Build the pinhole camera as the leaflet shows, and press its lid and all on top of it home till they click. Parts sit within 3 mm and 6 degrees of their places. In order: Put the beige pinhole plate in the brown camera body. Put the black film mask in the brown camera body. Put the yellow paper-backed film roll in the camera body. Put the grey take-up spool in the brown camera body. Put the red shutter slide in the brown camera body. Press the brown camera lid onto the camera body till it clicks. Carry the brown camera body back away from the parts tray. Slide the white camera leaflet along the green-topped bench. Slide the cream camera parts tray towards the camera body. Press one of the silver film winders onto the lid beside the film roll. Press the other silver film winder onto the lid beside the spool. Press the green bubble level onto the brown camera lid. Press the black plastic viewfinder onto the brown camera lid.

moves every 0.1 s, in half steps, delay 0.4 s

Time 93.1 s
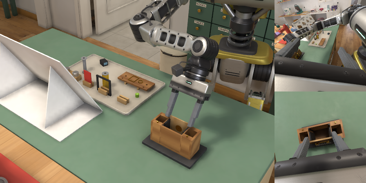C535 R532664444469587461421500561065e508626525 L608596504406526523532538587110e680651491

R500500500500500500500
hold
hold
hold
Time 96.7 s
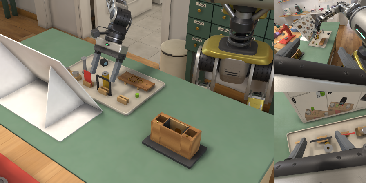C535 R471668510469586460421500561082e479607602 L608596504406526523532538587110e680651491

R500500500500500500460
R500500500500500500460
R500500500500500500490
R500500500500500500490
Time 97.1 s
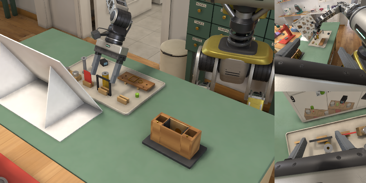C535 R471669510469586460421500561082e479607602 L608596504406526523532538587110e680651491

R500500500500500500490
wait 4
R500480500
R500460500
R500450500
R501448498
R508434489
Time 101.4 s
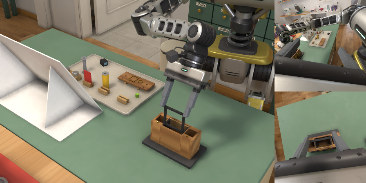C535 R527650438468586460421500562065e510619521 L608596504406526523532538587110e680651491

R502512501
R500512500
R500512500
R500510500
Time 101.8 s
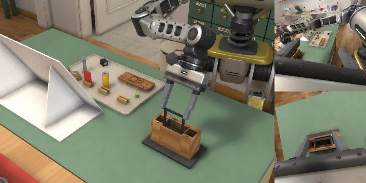C535 R527652438468586460421500562065e510620522 L608596504406526523532538587110e680651491

R500510500
R500510500
R500512500
R500512500
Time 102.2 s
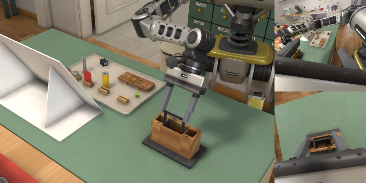C535 R527654438469586460421500562065e510621522 L608596504406526523532538587110e680651491

R499512502
R499510502
R500510500
R500510500
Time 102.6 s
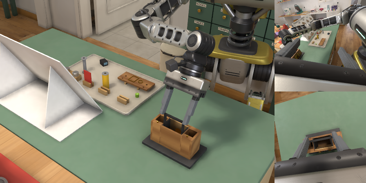C535 R527656438468586460421500562065e510622522 L608596504406526523532538587110e680651491

R502512501
R500512500
R500512500
R500512500
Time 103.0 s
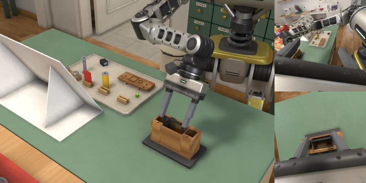C535 R527659438468586460421500562065e510623523 L608596504406526523532538587110e680651491

R502512501
R502510501
R500510500
R500508500501500498500
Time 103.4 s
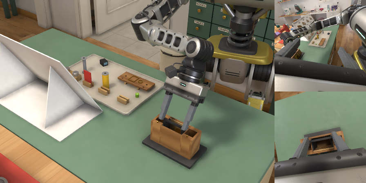C535 R527661438468586460421500562065e510624523 L608596504406526523532538587110e680651491

hold
hold
hold
hold
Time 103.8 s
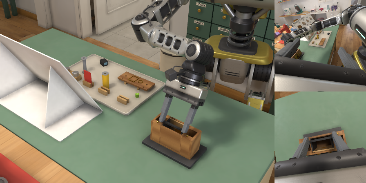C535 R527664438468586460421500562065e510625523 L608596504406526523532538587110e680651491

R501498503
hold
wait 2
R501500503500500500510
R501500503500500500505
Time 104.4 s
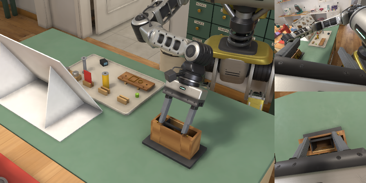C535 R527664438469586459421500561065e510626523 L608596504406526523532538587110e680651491

hold
hold
hold
hold
R493476510500500500471
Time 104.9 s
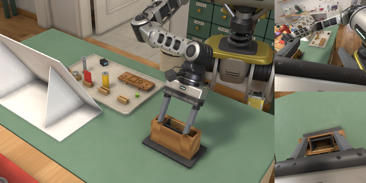C535 R527664439469586459421501561070e510626523 L608596504406526523532538587110e680651491

R483456523500502500500
R464458549500504500500
R448476574500506500500
R439490588502506501500
R439498588502508501500
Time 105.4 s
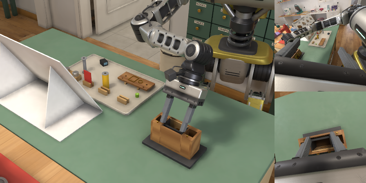C535 R527662439469586460421500561041e509625524 L608596504406526523532538587110e680651491

R439502588500508500500
R438502589500508500500
R438502589503506499500
R441502589503506499500
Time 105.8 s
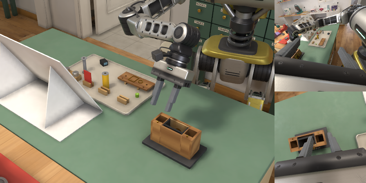C535 R517656453467586460423500564041e497624534 L608596504406526523532538587110e680651491

R439502588500508500500
R438502589500508500500
R438502589502508501500
R439502588502508501500
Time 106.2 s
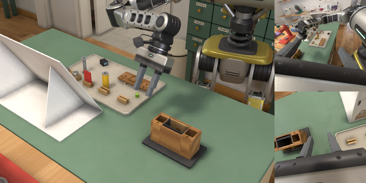C535 R504656472465586462427500568041e485624552 L608596504406526523532538587110e680651491

R442502587500506500500
R443502585500506500500
R445506582502506501500
R449512574503506499500
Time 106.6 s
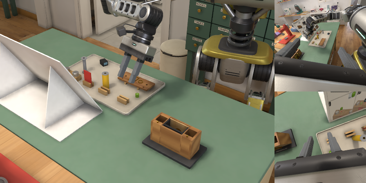C535 R491656491463586464431500572041e478620573 L608596504406526523532538587110e680651491

R459522560501506498500
R470528543500504500500
R484520521
R496506507
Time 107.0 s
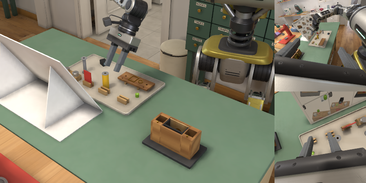C535 R479657509461585466434500575041e478610596 L608596504406526523532538587110e680651491

R500500500
hold
hold
hold
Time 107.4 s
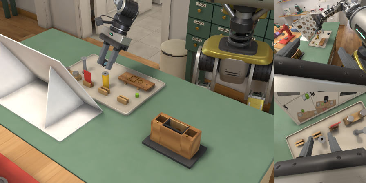C535 R472661518460586467436500577041e480603606 L608596504406526523532538587110e680651491

R500512500
R500524500
R500530500
R500526500
R500522500
R500518500
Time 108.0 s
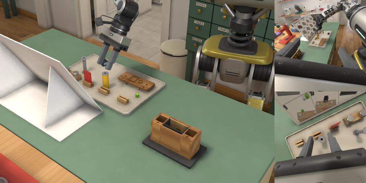C535 R472662518460586467436500577041e480604606 L608596504406526523532538587110e680651491

R500510500
hold
hold
R500500500500500500460
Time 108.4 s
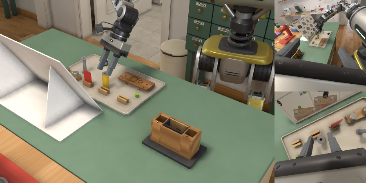C535 R472668518460586467436500577041e480605605 L608596504406526523532538587110e680651491

hold
hold
hold
hold
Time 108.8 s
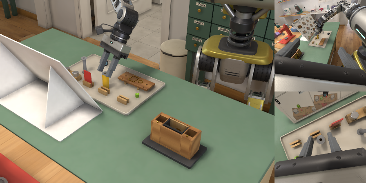C535 R472669518460586467436500577041e480605605 L608596504406526523532538587110e680651491

hold
R500482500
R500460500
R502436496
R507422490500498500500
R519414474500494500500
